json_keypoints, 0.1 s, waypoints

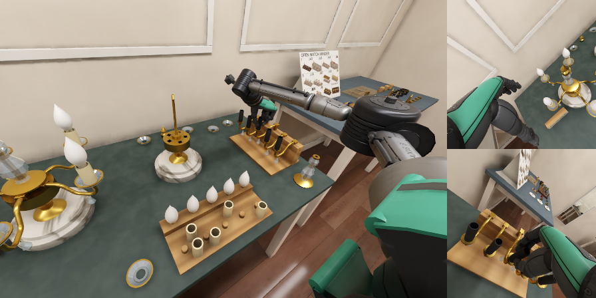R 558 -541 165, 1 -14 -99, 1 -99 14, 11, tips 15 35 124, 24 62 125, 6 60 126, -10 42 56, -22 42 51. L 535 327 465, -1 0 -100, -98 21 1, 96, tips 15 12 123, 21 -106 124, 4 -106 125, -13 -107 122, -28 -104 102. Base. Head -34 32. Camera 143 -51 518, 61 -48 -63, -56 -83 9
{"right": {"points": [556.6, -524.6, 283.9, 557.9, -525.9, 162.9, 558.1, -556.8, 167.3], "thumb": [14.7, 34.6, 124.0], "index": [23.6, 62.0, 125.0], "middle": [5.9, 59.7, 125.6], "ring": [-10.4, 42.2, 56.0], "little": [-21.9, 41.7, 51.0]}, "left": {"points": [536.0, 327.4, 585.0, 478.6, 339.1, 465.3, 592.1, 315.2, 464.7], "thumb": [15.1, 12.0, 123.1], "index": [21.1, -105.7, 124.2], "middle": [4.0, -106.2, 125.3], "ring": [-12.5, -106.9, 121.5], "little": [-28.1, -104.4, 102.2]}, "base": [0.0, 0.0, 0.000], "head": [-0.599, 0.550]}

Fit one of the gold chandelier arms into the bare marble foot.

{"right": {"points": [556.7, -526.1, 292.3, 558.2, -531.0, 171.9, 558.4, -550.8, 174.4], "thumb": [16.2, 46.6, 120.1], "index": [22.6, 54.4, 123.0], "middle": [5.9, 53.2, 122.6], "ring": [-10.6, 42.4, 55.6], "little": [-21.0, 40.4, 52.4]}, "left": {"points": [535.2, 328.3, 584.5, 478.4, 339.0, 464.4, 592.0, 315.7, 464.6]}, "base": [-0.1, -0.2, 0.000], "head": [-0.589, 0.551]}
